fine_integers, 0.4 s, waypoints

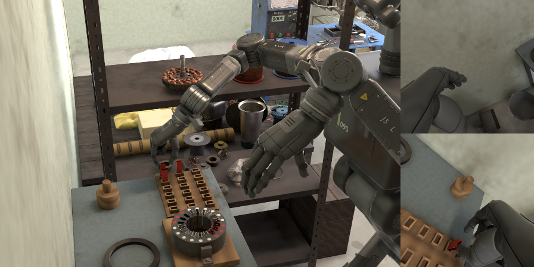R 465 -382 93, 0 0 -100, 100 -10 0, 13, tips 15 27 124, 15 67 125, 7 43 74, -10 40 66, -22 39 60. L 423 238 432, 0 0 -100, -100 0 0, 96, tips 15 12 123, 21 -106 124, 4 -106 125, -13 -107 122, -28 -104 102. Camera 806 901 964, -29 -81 -50, -94 34 0
46540,-38198,9338,23239,21094,27,1275,1463,2732,12419,1470,6682,12549,665,4332,7399,-985,4018,6574,-2155,3879,5981,42314,23805,43184,-22217,22208,23,9600,1508,1199,12309,2107,-10568,12423,398,-10622,12529,-1253,-10688,12155,-2813,-10440,10220

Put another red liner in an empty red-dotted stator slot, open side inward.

46404,-39208,8251,23246,21100,28,1278,1486,2789,12423,1450,6655,12545,658,4351,7412,-964,4036,6508,-2133,3871,5982,42319,23805,43186,-22221,22215,25,9600,1508,1198,12309,2107,-10568,12423,399,-10622,12529,-1253,-10688,12155,-2813,-10440,10220
